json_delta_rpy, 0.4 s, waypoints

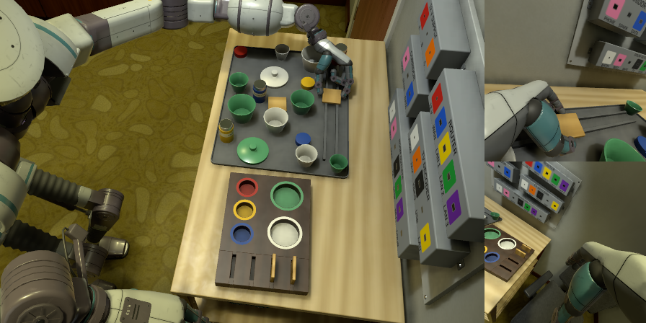R 576 -395 321, 0 0 -100, 100 0 0, 119, tips 21 -14 152, 30 130 154, 6 130 155. L 903 442 26, -3 -71 -70, -100 4 -1, 34, tips 21 -20 153, 21 -94 155, 9 -54 83. Base. Camera 727 -524 1060, -7 54 -84, 99 12 -1

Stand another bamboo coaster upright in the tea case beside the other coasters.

{"right": {"position": {"x": -0.1, "y": 0.1, "z": -0.1}}, "left": {"position": {"x": -3.8, "y": -13.4, "z": 40.9}, "rotation": {"roll": 2.4, "pitch": -1.3, "yaw": -2.9}, "grip": 0.16, "thumb": {"thumb_x": 1.4, "thumb_y": -20.1, "thumb_z": -3.1}, "index": {"index_x": 2.3, "index_y": 19.4, "index_z": -3.1}, "middle": {"middle_x": 0.0, "middle_y": -1.1, "middle_z": -3.9}}, "base": {"forward": 0.0, "left": 0.2, "turn_left": 0.0}}
